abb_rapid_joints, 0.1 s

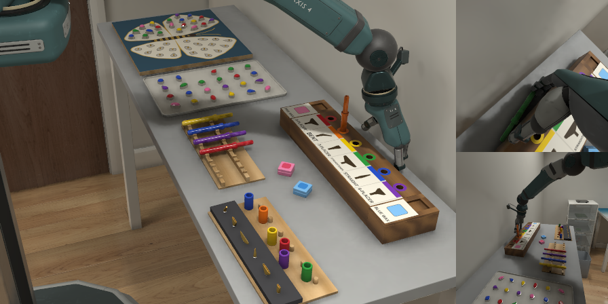R joints 15 86 38 44 60, 742 -147 43, 0 54 -84, 31 -80 -51, 90, tips 15 -5 124, 21 99 126, 4 99 125. Torso joints 776. Base. Camera 211 -1149 747, 17 82 -55, 98 -21 -1
MoveAbsJ [15.2,86.3,38.1,44.3,59.8], vmax, fine, tool0;
g_MoveTo 89.7;
Set_thumb [15.4,-5.5,124.5];
Set_index [21.3,99.3,125.5];
Set_middle [3.8,99.1,125.4];
Set_torso [775.7];
Set_base [0.0,0.0,0.0];

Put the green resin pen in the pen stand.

MoveAbsJ [13.9,84.8,41.3,43.1,61.6], vmax, fine, tool0;
Set_thumb [15.4,-6.1,125.0];
Set_index [21.2,99.5,125.5];
Set_middle [3.9,98.9,125.6];
